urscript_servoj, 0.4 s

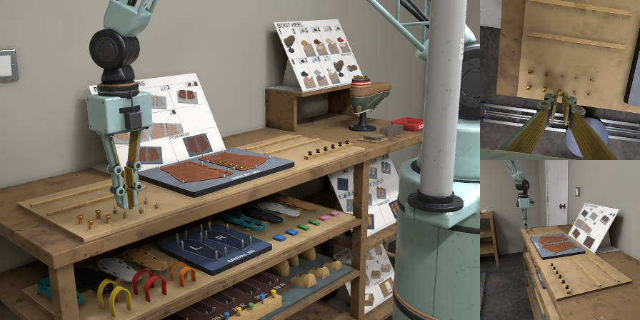R joints -33 41 111 0 28 33, 635 393 65, 0 0 -100, -1 -100 0, 12. Torso joints 161. Camera -433 1061 477, 69 -67 -26, -70 -71 -2
servoj([-0.5761, 0.7199, 1.9364, 0.0005, 0.4834, 0.5817])
rq_move(237)
set_torso([0.161])

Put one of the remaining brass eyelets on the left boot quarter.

servoj([-0.4878, 0.6562, 1.9876, 0.0026, 0.4972, 0.4918])
rq_move(245)
